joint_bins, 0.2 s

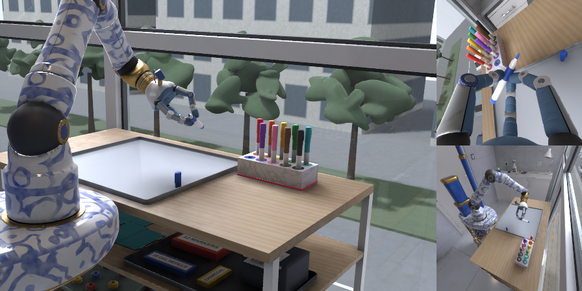R joints -35 37 1 91 -55 84 -71, 532 94 930, 25 -82 -52, -52 35 -78, 6, tips 0 -18 145, 7 5 142, -3 6 145. Torso joints 428. Base. Camera -383 -937 1222, 68 69 -25, 71 -70 2

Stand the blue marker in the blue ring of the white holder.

132 142 124 123 102 136 68 16 128 128 128 128 128 128 128 128 128 128 128 128 128
